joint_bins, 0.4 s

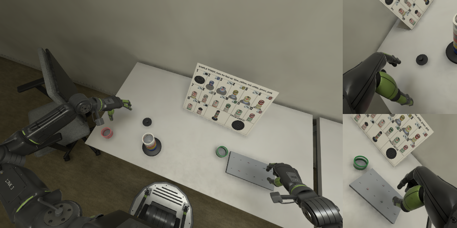R joints 9 97 -24 120 73 -37 25, 417 -380 178, 3 1 -100, 98 21 3, 11, tips 15 28 124, 15 65 125, 7 43 74, -10 40 66, -21 39 59. L joints 42 79 -48 105 87 -51 -11, 461 364 157, 0 0 -100, -85 52 0, 94, tips 15 8 124, 24 -101 126, 7 -101 125, -10 -41 66, -21 -39 59. Torso joints 459. Base. Camera 224 -10 877, 41 15 -90, 35 -94 0

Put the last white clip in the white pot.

116 115 103 87 111 156 131 29 128 128 128 128 128 128 128 128 128 128 128 128 128 128 128 128 128 128 128 128 128 128 250 128 128 128 128 128 128 128 128 128 128 128 128 128 128 128 128 128 128 128
